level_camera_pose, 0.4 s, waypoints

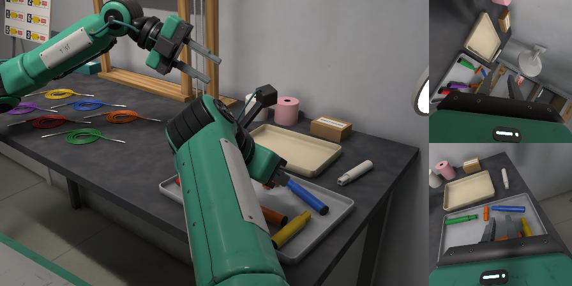R 99 362 602, 57 64 51, 66 1 -75, 23. L -11 245 826, 86 46 -22, 49 -87 6, 34. Camera 435, 0 45 89, 100 1 0
R525591400557564551566501425023 L497561457586546478549413506034

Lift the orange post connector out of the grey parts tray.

R524595416561563548561501421023
